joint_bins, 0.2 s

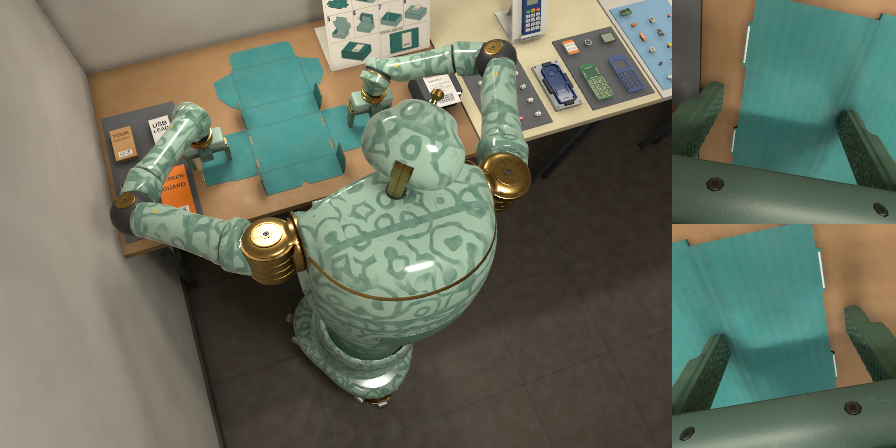R joints 102 29 -117 95 -110 72 -134, 500 -141 814, 1 4 -100, -1 -100 -4, 89. L joints 81 57 -87 95 107 -90 65, 501 322 814, 0 -4 -100, 0 -100 4, 89. Torso joints 276. Base. Camera -214 252 2046, 32 -15 -93, -32 -95 4

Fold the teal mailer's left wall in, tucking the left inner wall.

128 126 129 128 128 129 130 207 129 127 127 130 128 127 132 207 128 128 128 128
